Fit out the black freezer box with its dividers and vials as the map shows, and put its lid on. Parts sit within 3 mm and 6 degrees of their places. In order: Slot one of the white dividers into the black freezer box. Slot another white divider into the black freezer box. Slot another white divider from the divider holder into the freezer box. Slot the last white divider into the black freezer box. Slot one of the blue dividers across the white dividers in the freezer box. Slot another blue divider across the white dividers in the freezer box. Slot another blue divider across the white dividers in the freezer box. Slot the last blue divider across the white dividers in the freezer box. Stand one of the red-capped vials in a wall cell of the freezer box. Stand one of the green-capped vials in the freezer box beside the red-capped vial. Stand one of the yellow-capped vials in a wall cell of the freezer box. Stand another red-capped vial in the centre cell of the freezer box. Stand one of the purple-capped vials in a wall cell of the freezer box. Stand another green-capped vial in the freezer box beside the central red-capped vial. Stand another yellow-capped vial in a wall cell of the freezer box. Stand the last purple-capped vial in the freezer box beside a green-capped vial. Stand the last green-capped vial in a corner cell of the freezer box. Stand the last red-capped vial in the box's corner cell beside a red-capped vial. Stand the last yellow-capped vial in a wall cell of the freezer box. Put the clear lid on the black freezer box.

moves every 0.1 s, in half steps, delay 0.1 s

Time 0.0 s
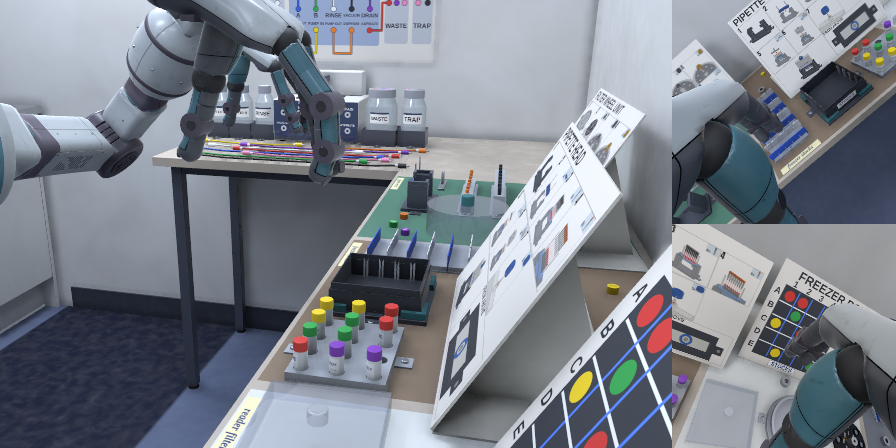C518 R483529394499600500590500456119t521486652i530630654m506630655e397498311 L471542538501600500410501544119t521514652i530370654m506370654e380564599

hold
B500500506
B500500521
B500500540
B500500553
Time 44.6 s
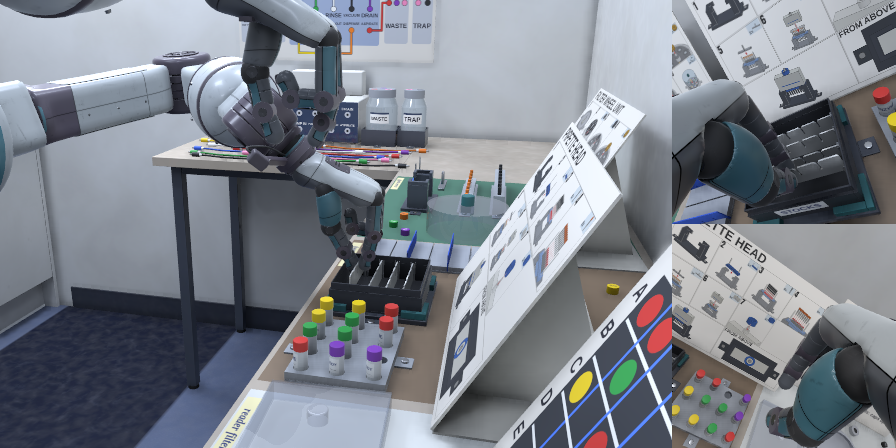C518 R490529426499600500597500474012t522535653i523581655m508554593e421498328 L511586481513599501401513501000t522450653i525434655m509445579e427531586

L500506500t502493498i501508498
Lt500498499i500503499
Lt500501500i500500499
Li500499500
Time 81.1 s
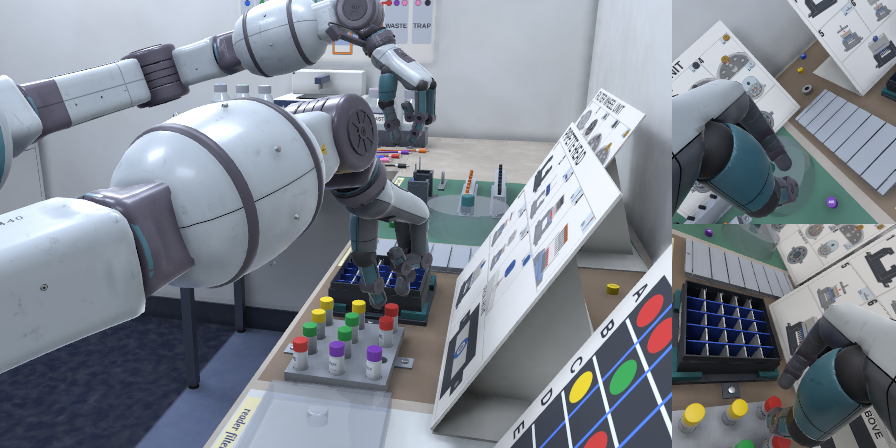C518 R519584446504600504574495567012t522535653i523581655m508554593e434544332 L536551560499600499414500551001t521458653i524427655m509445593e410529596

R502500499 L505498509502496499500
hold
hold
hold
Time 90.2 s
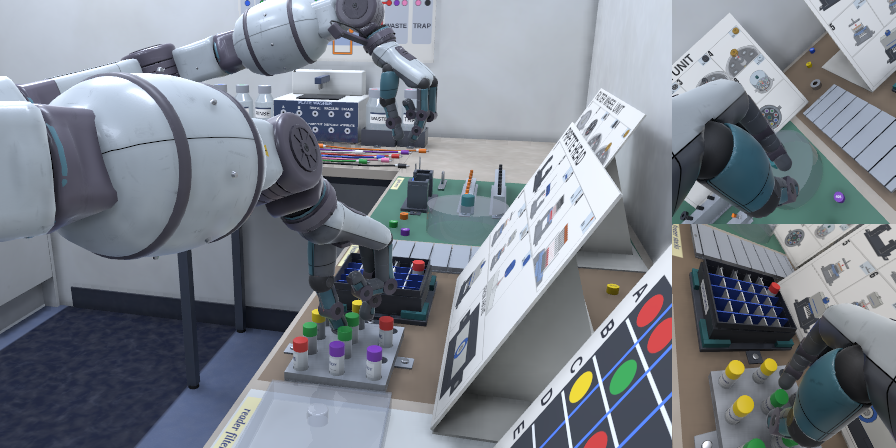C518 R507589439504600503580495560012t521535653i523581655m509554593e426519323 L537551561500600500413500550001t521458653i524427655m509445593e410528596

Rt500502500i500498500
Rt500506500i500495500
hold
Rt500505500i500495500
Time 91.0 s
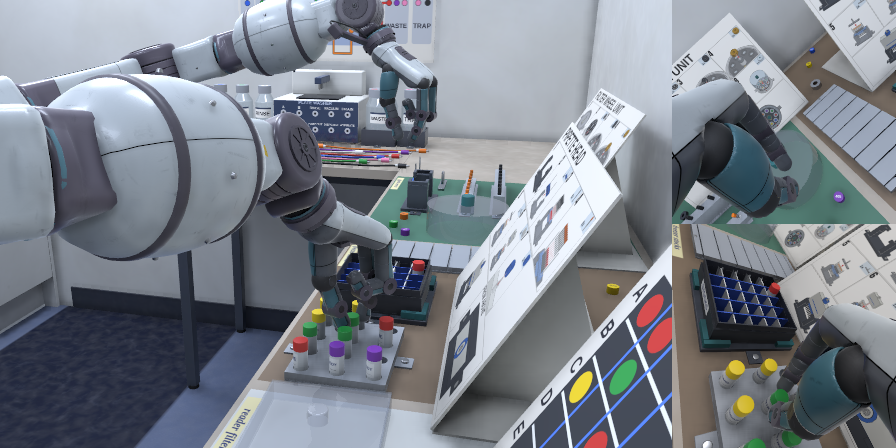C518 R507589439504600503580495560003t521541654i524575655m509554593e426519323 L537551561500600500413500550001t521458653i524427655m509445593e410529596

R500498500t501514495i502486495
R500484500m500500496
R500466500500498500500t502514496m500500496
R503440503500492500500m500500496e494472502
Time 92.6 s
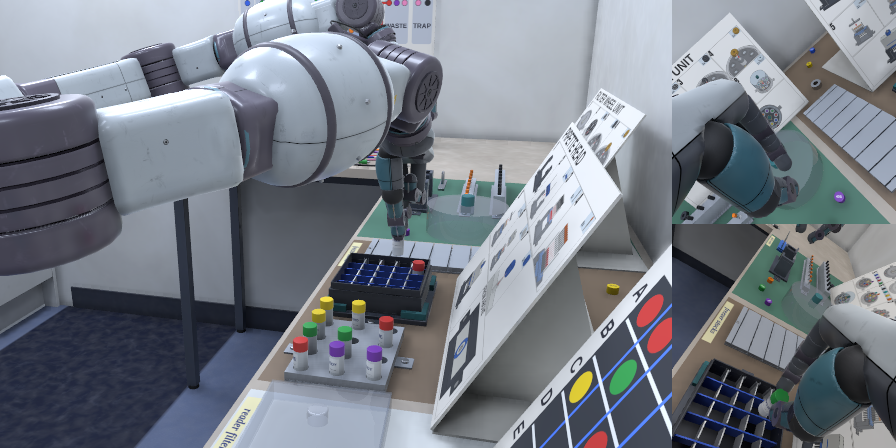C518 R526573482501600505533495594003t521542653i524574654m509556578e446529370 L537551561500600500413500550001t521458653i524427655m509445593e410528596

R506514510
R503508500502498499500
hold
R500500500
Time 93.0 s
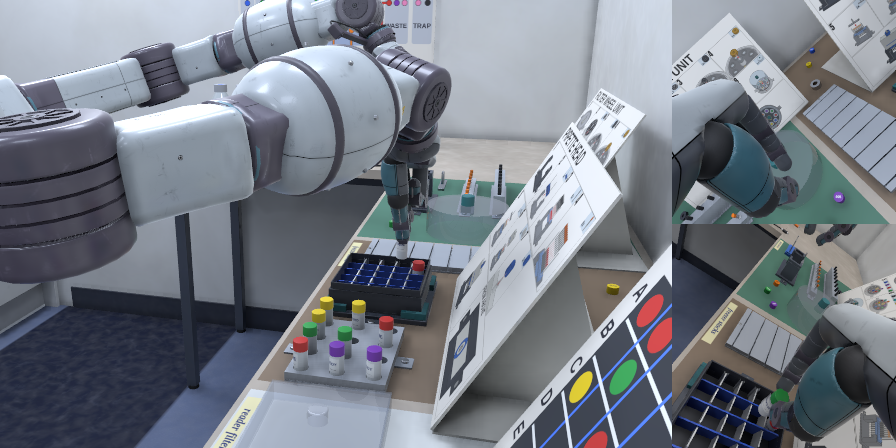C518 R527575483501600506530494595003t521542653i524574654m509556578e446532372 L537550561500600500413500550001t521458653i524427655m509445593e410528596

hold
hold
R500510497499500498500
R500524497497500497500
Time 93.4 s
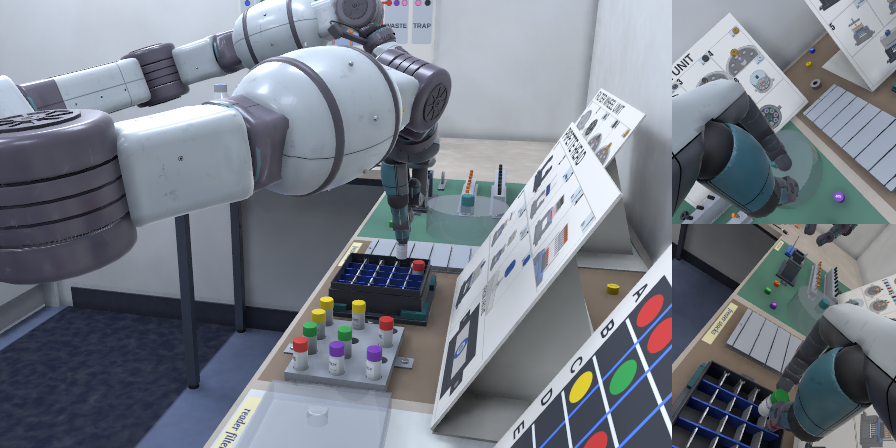C518 R527575483502600506530494595003t521542653i524574654m509556578e446532372 L537551561500600500413500550001t521458653i524427655m509445593e410528596

R499536498
R500538500
R500540500e500518497
R500538500e500516497
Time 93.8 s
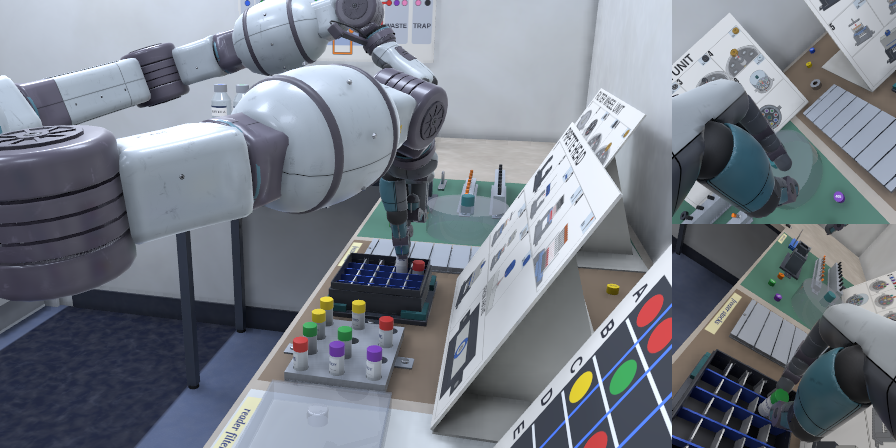C518 R527583483503600504530495595003t521542653i524574654m509556578e446536371 L537551561500600500413500550001t521458653i524427655m509445593e410528596

R500530500e500512497
R500522500t502510497i501490497
R500510500t501503499i501497499
Rt500499500i500501500
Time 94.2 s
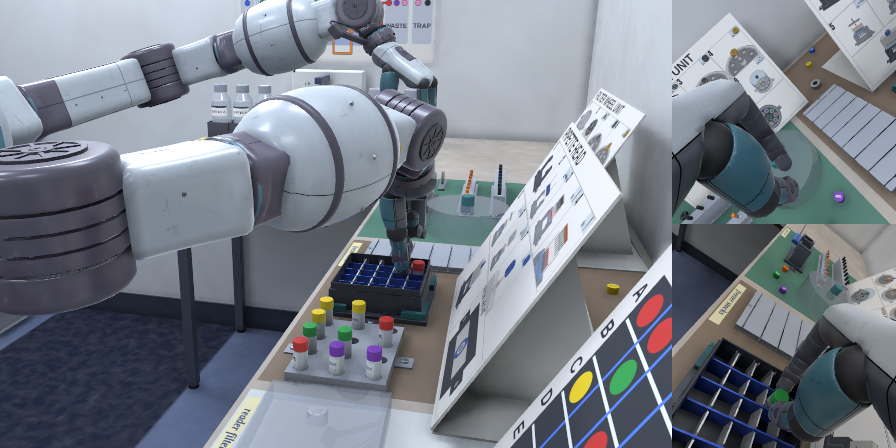C518 R527587483503600505530495595003t521542653i524574655m509556578e446537370 L537551561500600500413500550001t521458653i524427655m509445593e410528596

hold
hold
Rt500499500i500501500
Rt500497500i499503500
Rt500497500
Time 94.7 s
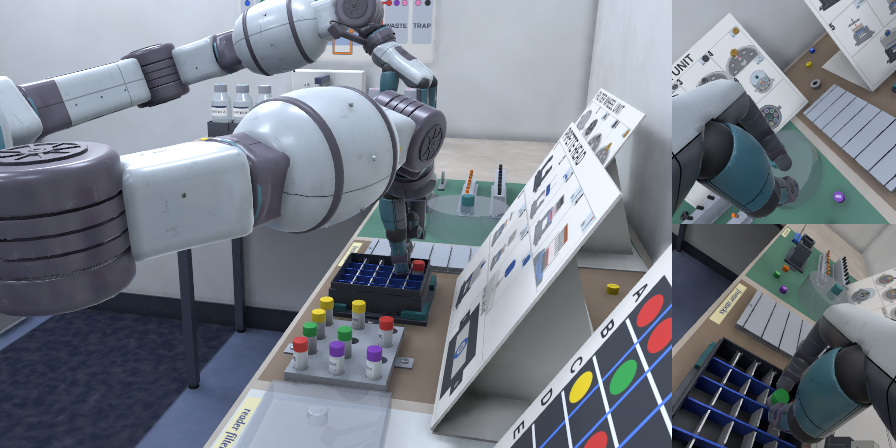C518 R527587483503600504530495595006t521540653i524576655m509556578e446538370 L537551561500600500413500550001t521458653i524427655m509445593e410528596

Rm500500502
Ri500501500
Ri500501500m500499509
Rm500499505
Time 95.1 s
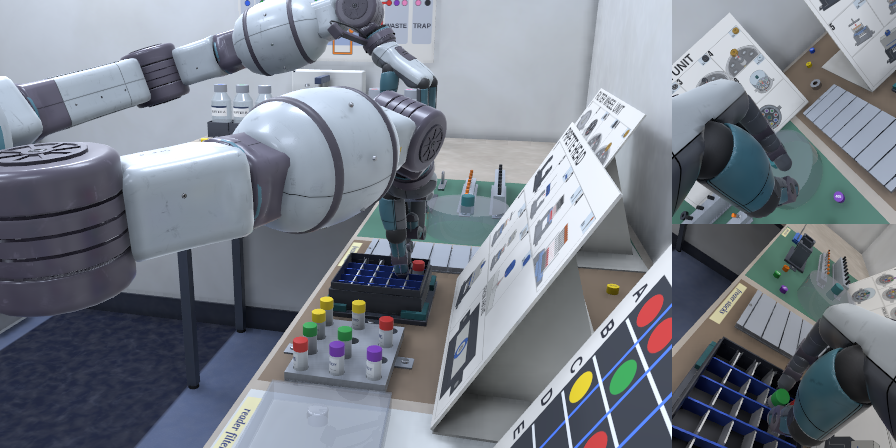C518 R527587483503600504530495595010t521537653i523579655m509556580e446538370 L537551561500600500413500550001t521458653i524427655m509445593e410528596

Rm500499508
Rm500500507
hold
Rt501499500
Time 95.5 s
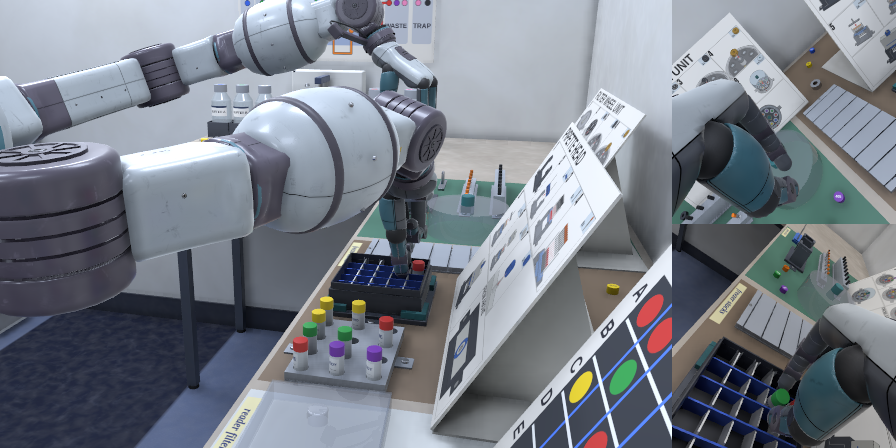C518 R527587483503600504530495595009t521537653i523580655m509554589e446538370 L537551561500600500413500550001t521458653i524427655m509445593e410528596

R500490500502500499500m499500501
R500474500
R494458492502514499500t500498500i500502500m500500501e492454475
R481452477502538499500e483414446
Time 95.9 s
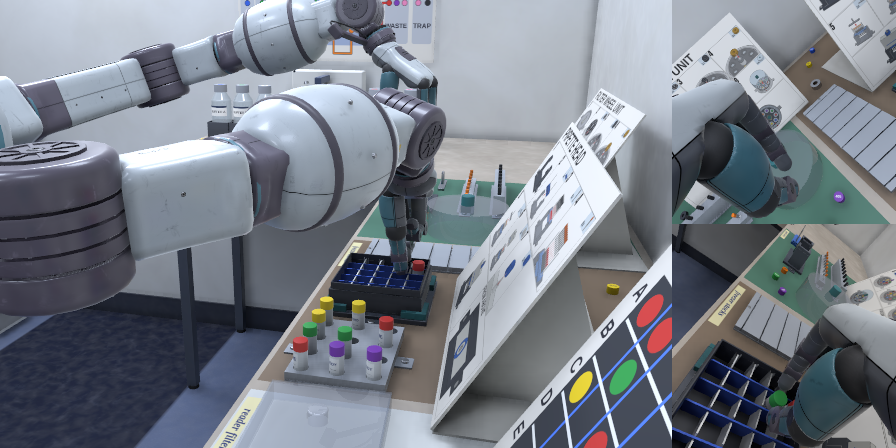C518 R527585483503600505530494595010t522536653i523580655m508554592e446537370 L537551561500600500413500550001t521458653i524427655m509445593e410528596

R469452464502558499500e471386430
R461472452501562502500e462386430
R457488447501562502500e460394444
R455504441501562502500e466434445
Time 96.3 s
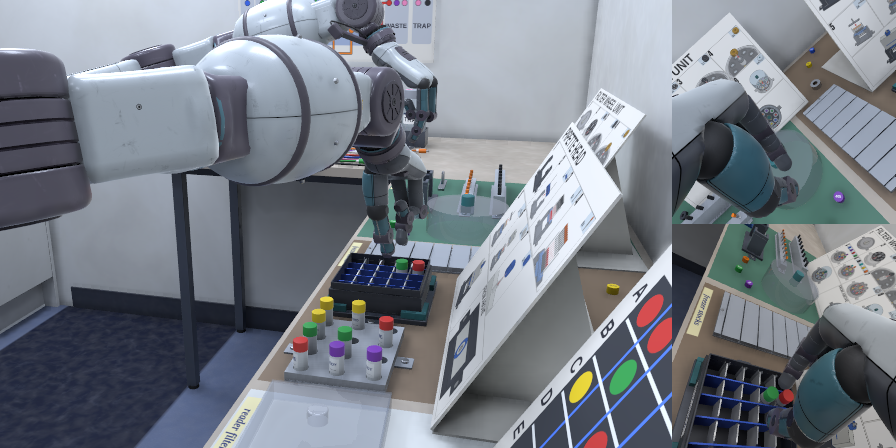C518 R521577475505600504563494577013t521535653i523581655m509554593e439512356 L536550561500600500413500550001t521458653i524427655m509445593e409528596

R452508441501564502500e476486441
R454504437501566502500e484514445
R450500432501572502500
R442502426501580502500
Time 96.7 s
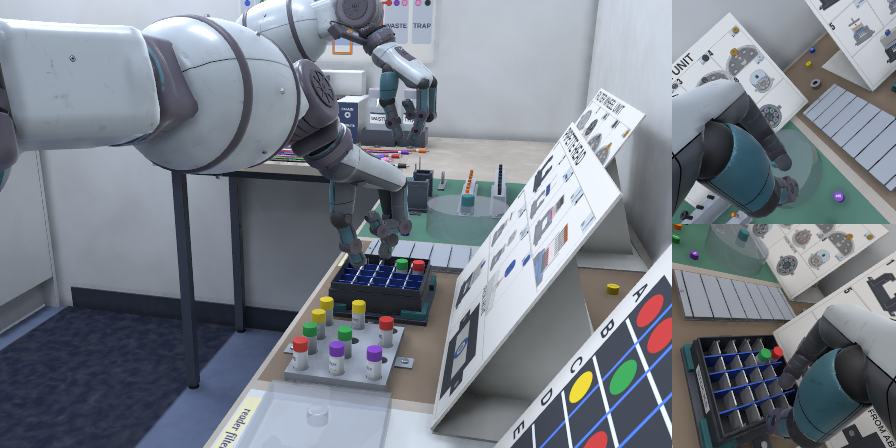C518 R513578464506600502588493547013t521534653i523581655m509554593e436511347 L537551561500600499413500550001t521458653i524427655m509445593e410529596

R438502424498584501500e481458487
R439502423498584501500e486460499
R451514434498570501500e492470506
R463526447497552503500
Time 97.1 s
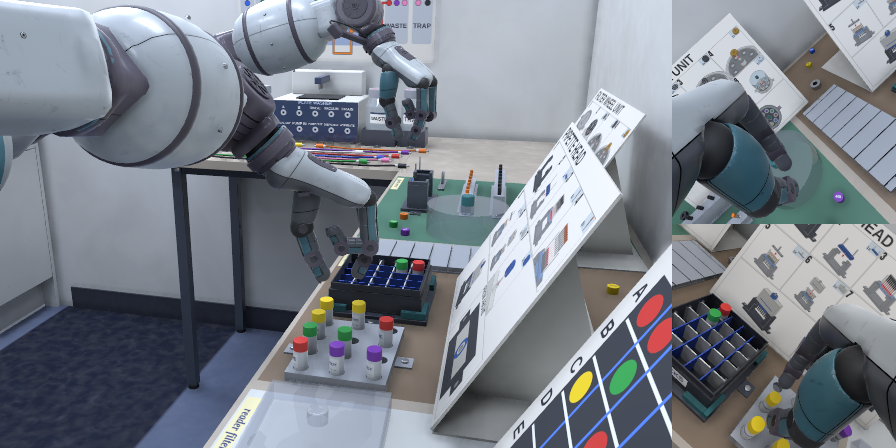C518 R500579447507600500599493487013t521534653i523581655m509554593e431503342 L536550561500600499413500550001t521458653i524427655m509445593e410528596

R478530471497530503500
R490524488
R497514500
R500506500
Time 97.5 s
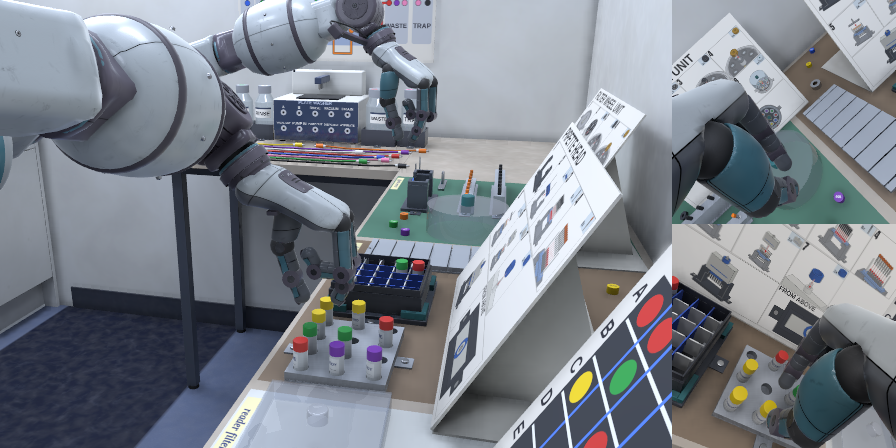C518 R496583441507600499595493469013t521534653i523581655m509554593e432504342 L537551561500600500413500550001t521458653i524427655m509445593e410528596

hold
hold
hold
R498508501500500503500
R498518501
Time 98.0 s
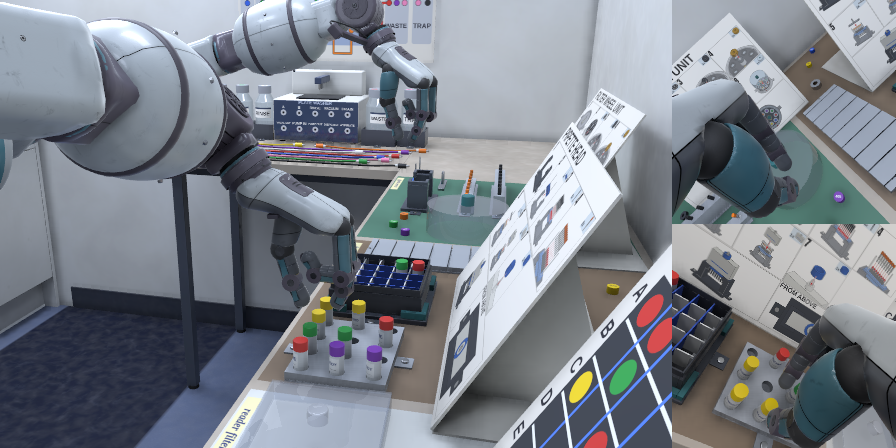C518 R496584441506600498595493469013t521534653i523581655m509554593e432505343 L537551561500600500413500550001t521458653i524427655m509445593e410528596

R498524501
R500524500
R498518501
R498512501501500502500
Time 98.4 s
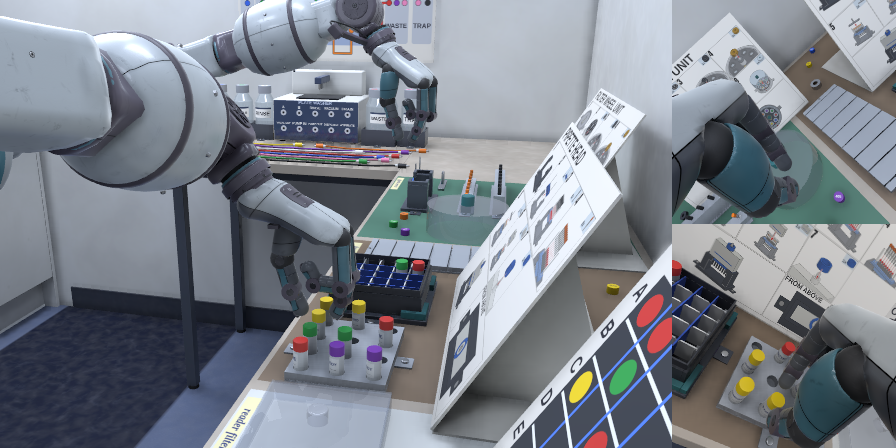C518 R496588441505600498595495469013t521534653i523581655m509554593e433507343 L537551561500600500413500550001t521458653i524427655m509445593e410528596

hold
hold
hold
Rt500503500i500497500
Rt500504500i500495500
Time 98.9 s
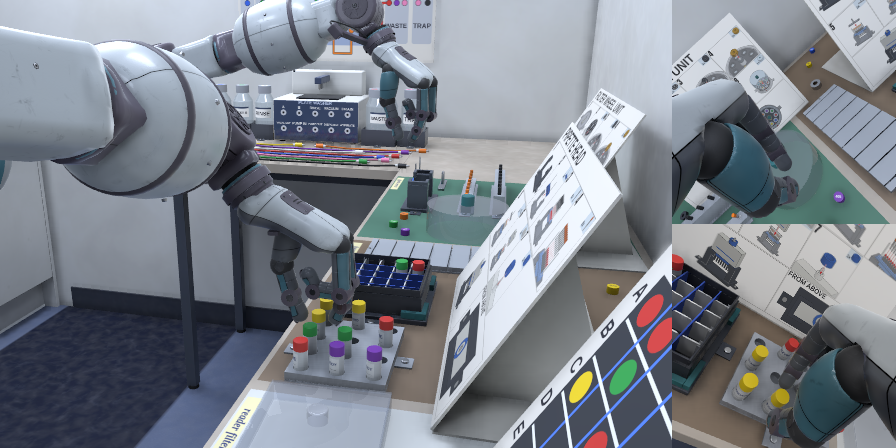C518 R495589442504600498595495469013t521535653i523581655m509554593e433508343 L537551561500600500413500550001t521458653i524427655m509445593e410528596

Rt500504500i500495500
Rt500504500i501495500
Rt500503500i501495500
Rt500503500i501495500
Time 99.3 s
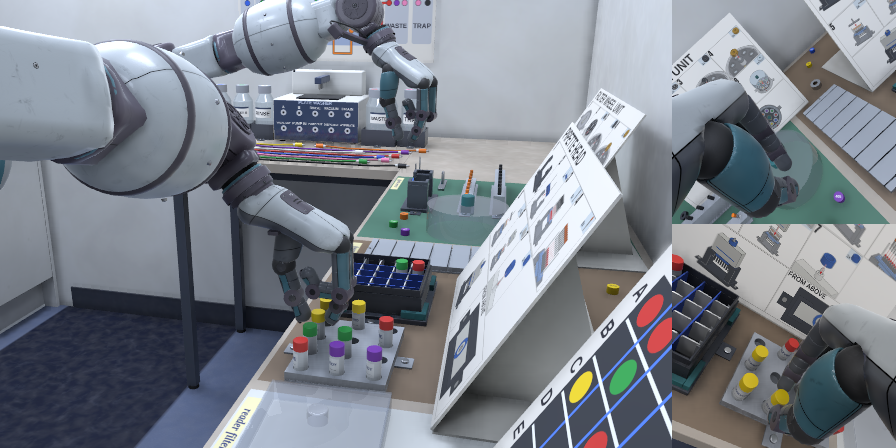C518 R495589442504600498595495469006t521539653i524576655m509554593e433508343 L537551561500600500413500550001t521458653i524427655m509445593e410528596

Ri500497499
Rt501507498i501492497m500500497
Rt501513496i502488495m500499496
Ri502488496m500499496
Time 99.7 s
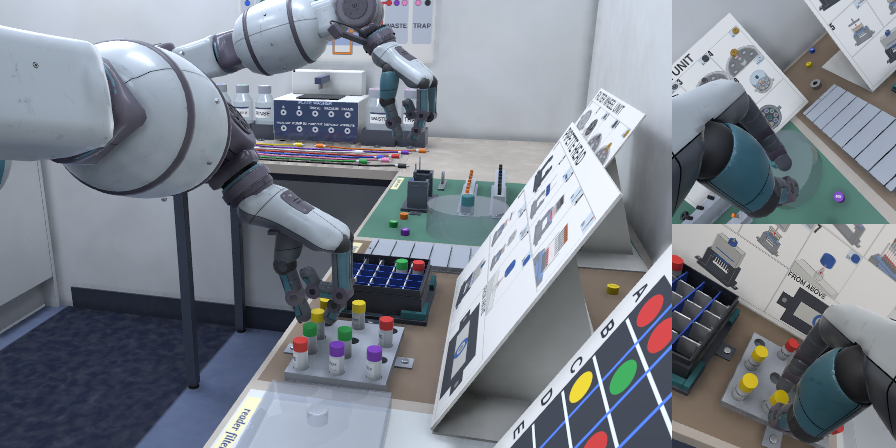C518 R495589441504600498595495469004t522540653i524573655m509555591e433508343 L537551561500600500413500550001t521458653i524427655m509445593e410528596

R500492500t501514496i502487496m500500496
R500478500m500500496e494484500
R500456500m500500496e490472501
R501434502t502513496m500500496e487462503
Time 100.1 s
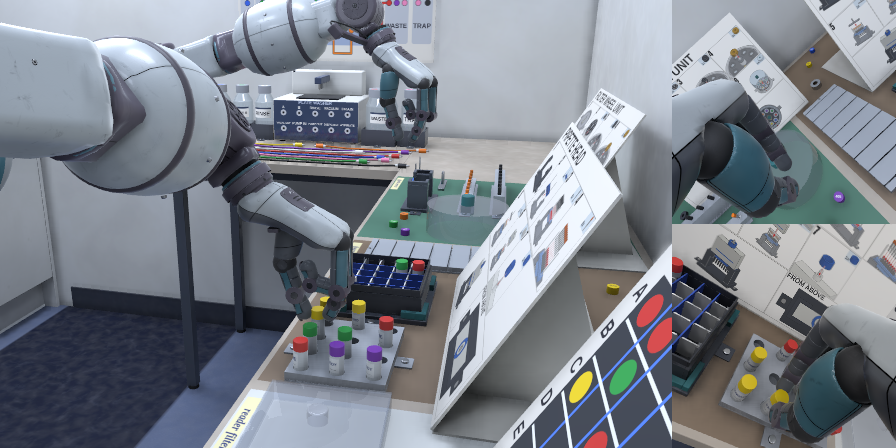C518 R495588441504600498595495469002t521541653i524573655m509554587e433507343 L537551561500600500413500550001t521458653i524427655m509445593e410528596

R510426518e492460515
R525432545m500500496
R538454573
R548478588e529498586
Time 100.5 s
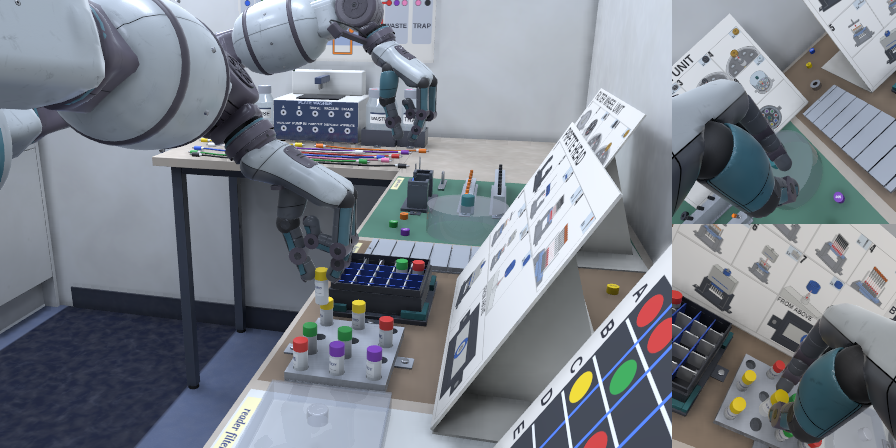C518 R498573447504600499595495469002t521541653i524573655m509554581e433500350 L536550561500600500413500550001t521458653i524427655m509445593e410528596

R552496592m500501498e531506595
R552500592499498498500e528510597
R552500592e531534592
R552500592e538574588
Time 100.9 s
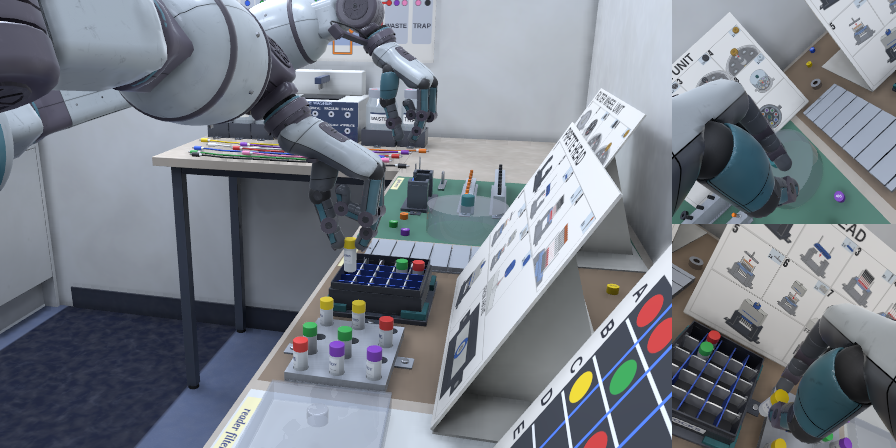C518 R508571463504600498595496470003t521541653i524573655m509555579e438501365 L537551561500600500413500550001t521458653i524427655m509445593e410528596

R552502592e536584588
R551506588e524558595
R545504577e510526589
R532508559e503514568
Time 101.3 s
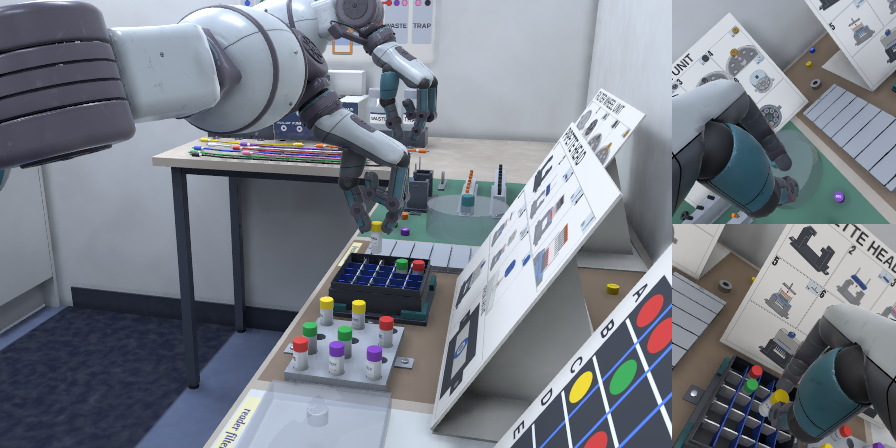C518 R519572483503600498595496470003t521541653i524573655m509555579e444514388 L537551561500600500413500550001t521458653i524427655m509445593e410528596

R520514536e503516540
R510514515e505522515
R505512503e503520497
R502508499e503516495
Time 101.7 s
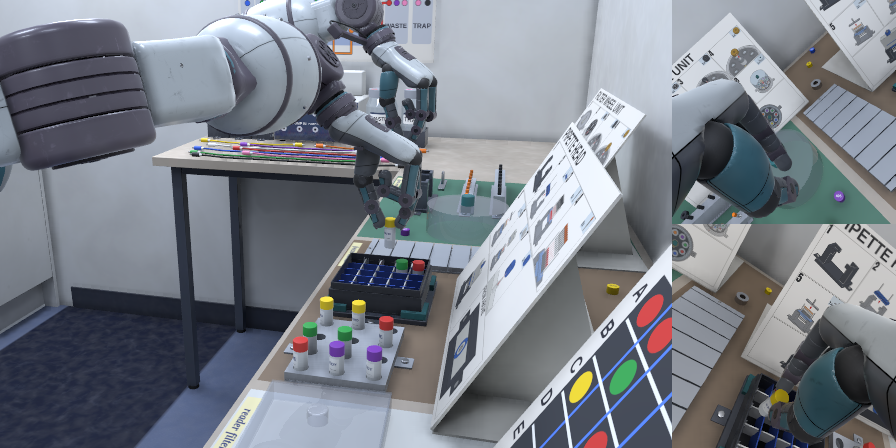C518 R523574490504600498595495470003t521541653i524573655m509555579e445517394 L537550561500600500413500550001t521458653i524427655m509445593e410528596

Re500506494
hold
hold
hold
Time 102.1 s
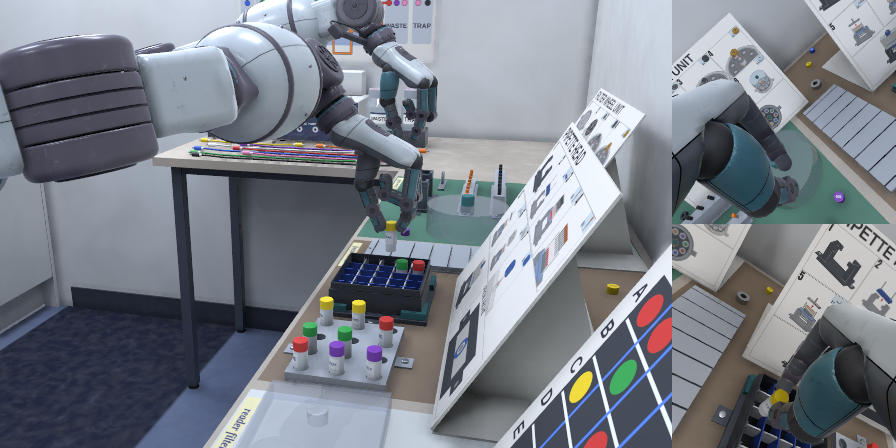C518 R523575490505600498595495470003t521541653i524573655m509555579e445519394 L537551561500600500413500550001t521458653i524427655m509445593e410528596

hold
R500510500
R497520500501500502500
R497528500
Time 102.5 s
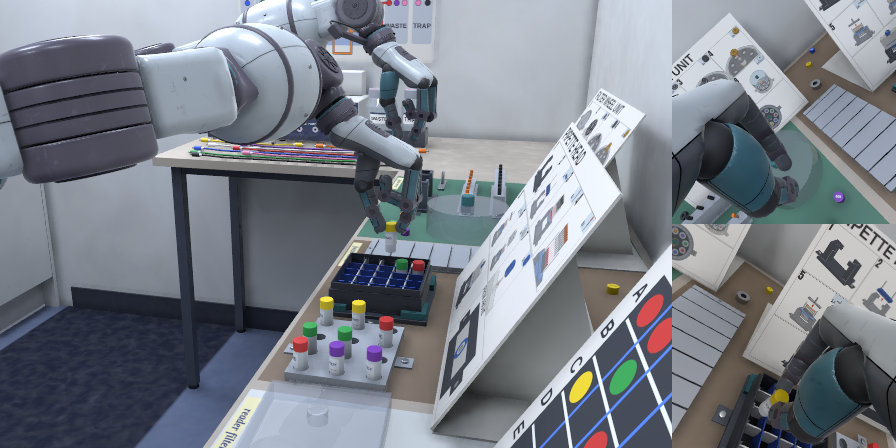C518 R522576490504600498595495470003t521541653i524573655m509555579e446520393 L537551561500600500413500550001t521458653i524427655m509445593e410528596

R499528498500500503500
R500530500e504530499
R498532501e507546499
R498534501
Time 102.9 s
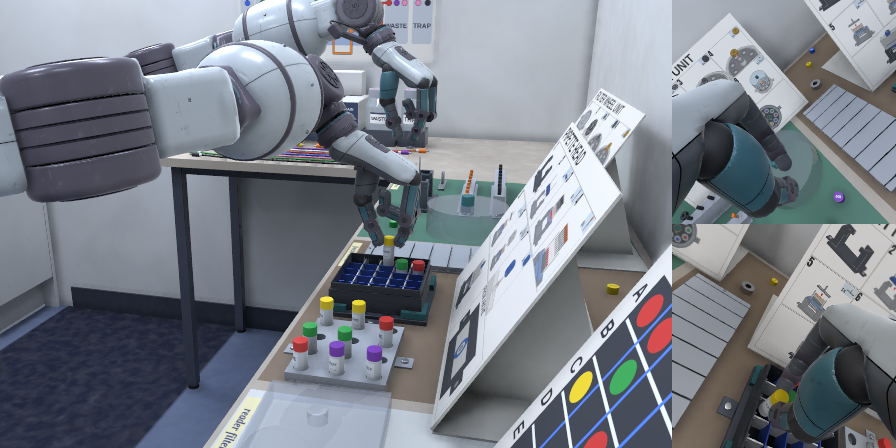C518 R522582490503600498595497470003t521541653i524573655m509555579e447526393 L536551561500600500413500550001t521458653i524427655m509445593e410529596

R500530500
R500522500
R500516500t502510497i501490497
Rt501503499i501497499
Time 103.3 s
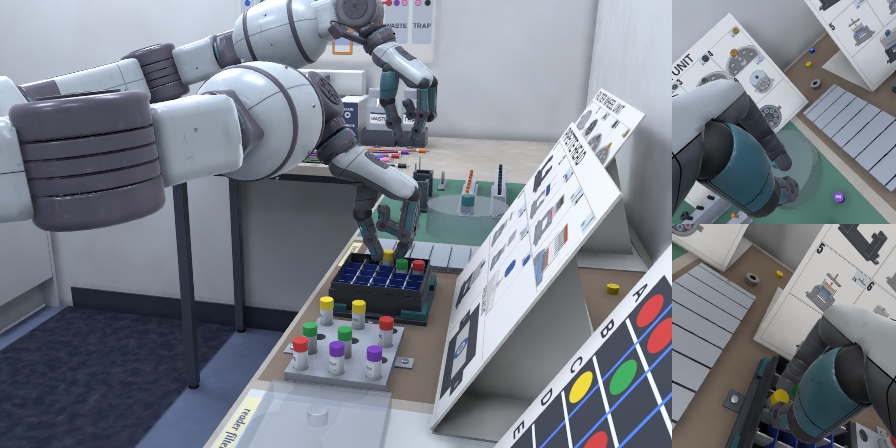C518 R522587490503600498595496470003t521541653i524573655m509555579e447530393 L537551561500600500413500550001t521458653i524427655m509445593e410528596

Rt500499500i500501500
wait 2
Rt500499500i500501500
Rt500497500i500503500
Rt500497500
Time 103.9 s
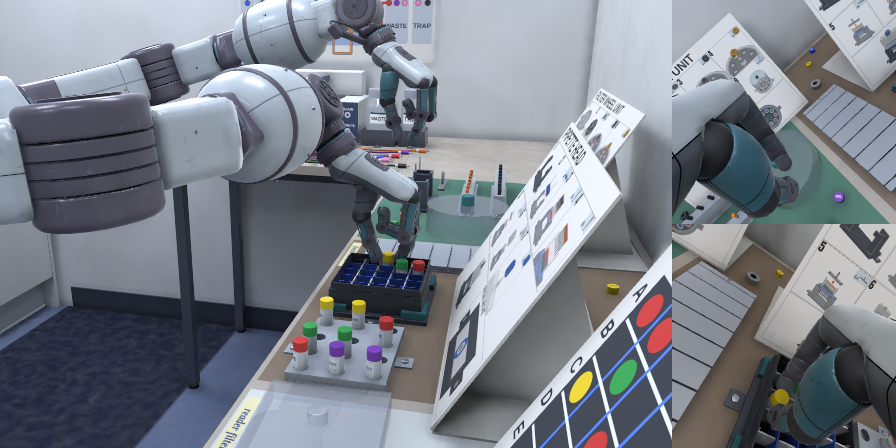C518 R522587490503600498595496470006t521539653i524576655m509555579e447530393 L537551561500600500413500550001t521458653i524427655m509445593e410528596

Ri499503500m500500502
Rm500499507
Rm500499508
Ri500501500m500500504
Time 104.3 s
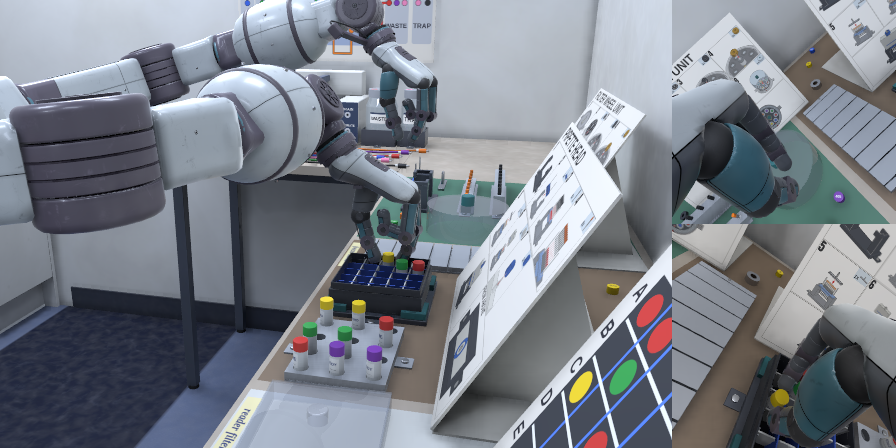C518 R522588490503600498595496470010t521536653i523579655m509554585e447530393 L537551561500600500413500550001t521458653i524427655m509445593e410528596

Rm500498505
Rm500499505
hold
hold
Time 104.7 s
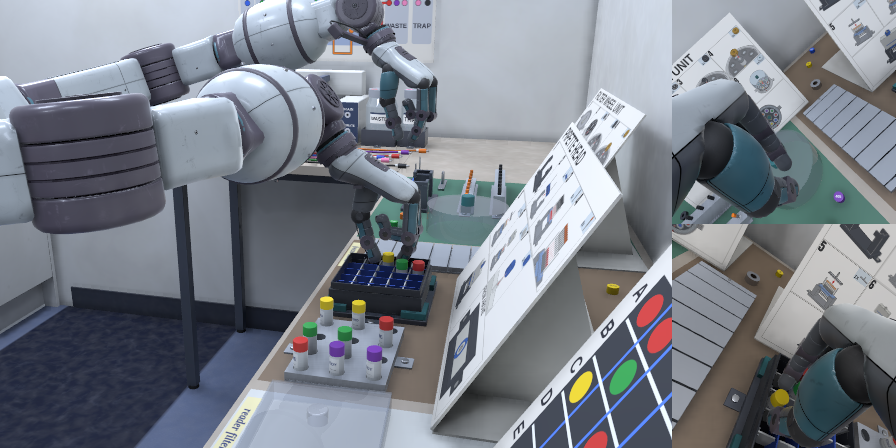C518 R522588490503600498595496470010t521536653i523580655m509553590e447530393 L537551561500600500413500550001t521458653i524427655m509445593e410528596

R500484500m500501502
R499468496
R496450477499500498500
R494448453t500499501i499502500e495466451
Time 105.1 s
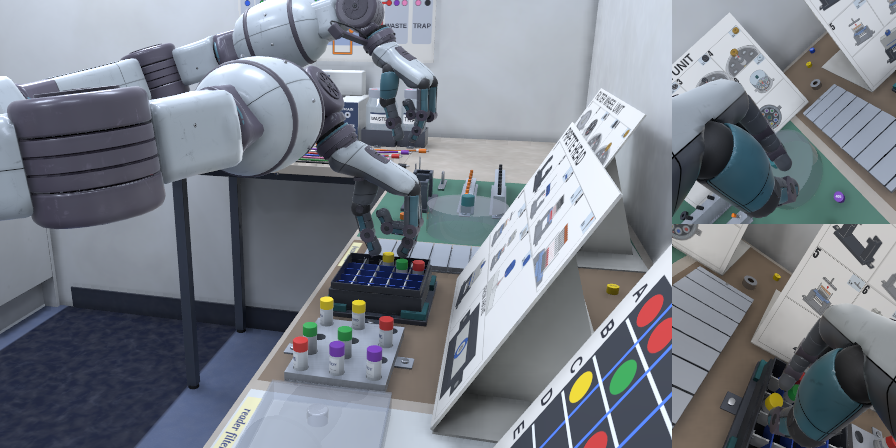C518 R522583490503600498595496470010t521536653i523580655m509554592e447529393 L537551561500600500413500550001t521458653i524427655m509445593e410528596

R492464423502500499500e495472420
R491488400502500499500t500499500i500501500
R489506388
R489506388e486502394
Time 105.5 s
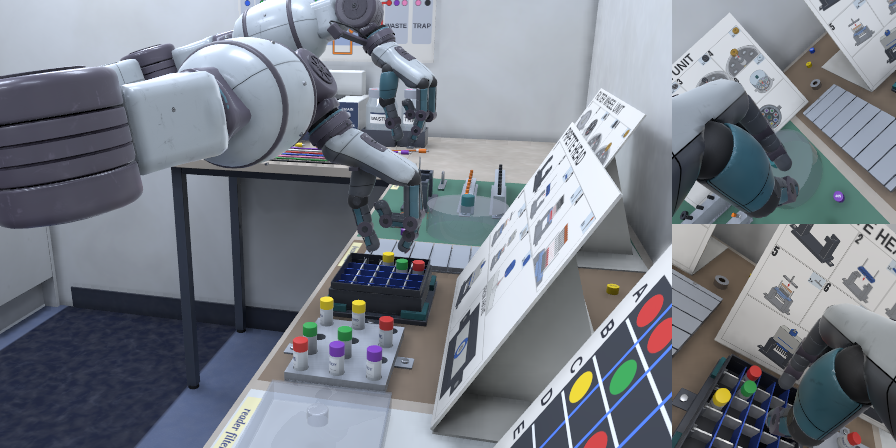C518 R520578471505600498595495471012t521535653i523581655m509554592e445525373 L537551561500600500413500550001t521458653i524427655m509445593e410529596

R489506388e480496396
R487504390500502500500
R487504390
R490506396e469508405
